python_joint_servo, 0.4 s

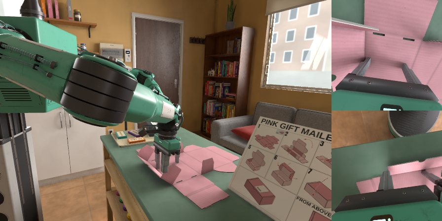R joints 76 36 -101 101 77 -77 43, 527 -153 83, -6 -4 -100, -43 90 0, 0. L joints 75 16 -109 85 76 -66 10, 556 24 15, 0 0 -100, 90 44 0, 93. Torso joints 726. Base. Camera 476 -792 436, 8 98 -21, 100 -8 1
right.servo_j([1.325, 0.625, -1.767, 1.768, 1.345, -1.339, 0.743])
right.gripper.move(0.000)
left.servo_j([1.308, 0.279, -1.909, 1.478, 1.335, -1.146, 0.180])
left.gripper.move(0.093)
torso.move(0.726)
base.move(0.000, 0.000, 0.000)

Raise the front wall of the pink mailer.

right.servo_j([1.340, 0.500, -1.760, 1.572, 1.452, -1.397, 0.650])
left.servo_j([1.293, 0.274, -1.918, 1.464, 1.325, -1.132, 0.172])
left.gripper.move(0.094)
torso.move(0.725)
